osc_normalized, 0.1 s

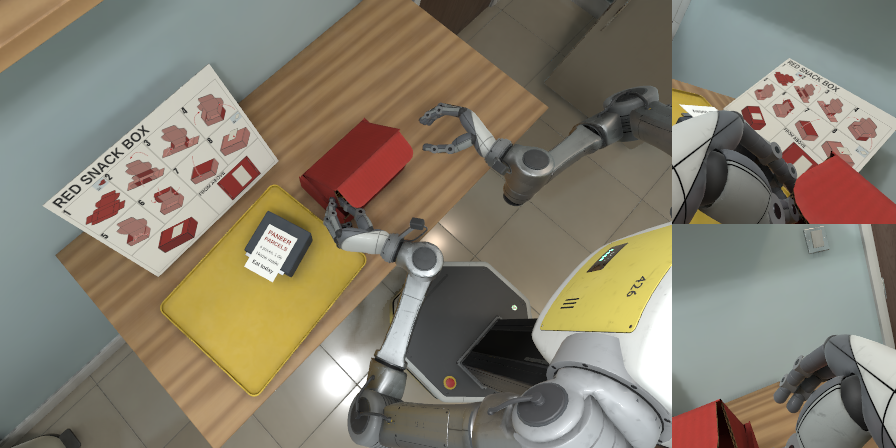R 525 -104 149, 66 53 -52, 73 -62 29, 43, tips 14 21 134, 25 80 135, 6 80 135, -11 80 131. L 559 157 115, 89 -32 -33, -38 -92 -13, 0, tips 17 -41 134, 27 -59 136, 7 -56 135, -11 -47 60. Base. Camera 375 346 939, 18 -18 -97, -71 -71 0

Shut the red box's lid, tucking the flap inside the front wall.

[0.003, 0.024, 0.036, -0.085, 0.020, 0.069, 0.13, 0.000, 0.000, 0.000, 0.001, 0.011, 0.001, 0.000, 0.011, 0.000, 0.000, 0.011, 0.000, 0.000, 0.000, 0.000, 0.000, 0.000, 0.000, 1.00, 0.012, -0.003, 0.004, 0.000, 0.000, 0.000, 0.000, 0.000, 0.000, 0.000, 0.000, 0.000, 0.000, 0.000, 0.000]
